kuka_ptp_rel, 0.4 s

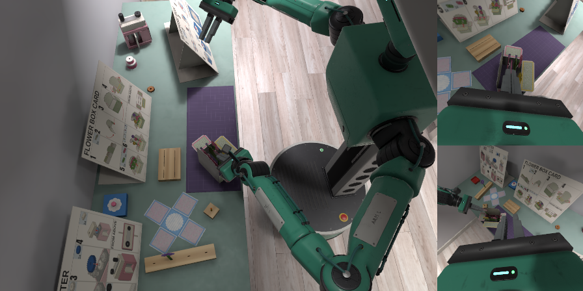R joints 70 57 -32 119 -91 80 11, 565 -230 1250, 55 56 -62, 72 -70 0, 13. L joints 100 48 -115 121 60 -27 -144, 562 77 984, 41 -63 -66, -83 -56 1, 0. Torso joints 641. Base. Camera 612 540 1989, -4 -45 -89, -99 14 -2

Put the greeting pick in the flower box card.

L: PTP_REL {A1 -1.25, A2 -0.05, A3 -0.34, A4 -0.83, A5 -0.15, A6 1.34, A7 -0.25}
L: GRIP(0.3)
